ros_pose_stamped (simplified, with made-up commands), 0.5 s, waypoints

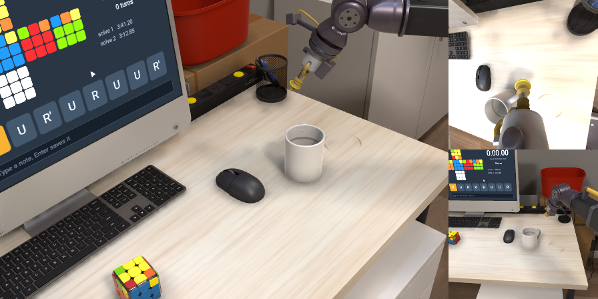R 647 404 138, 42 28 -86, 26 -95 -19, 0. Camera 51 1211 698, 58 -57 -59, -72 -69 -5
pose: {position: {x: 0.6466, y: 0.4042, z: 0.1382}, orientation: {x: -0.959, y: -0.106, z: -0.232, w: 0.123}}
gripper: {position: 0.0000}

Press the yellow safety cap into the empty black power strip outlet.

pose: {position: {x: 0.8353, y: 0.4007, z: 0.1302}, orientation: {x: -0.988, y: -0.110, z: -0.102, w: 0.038}}
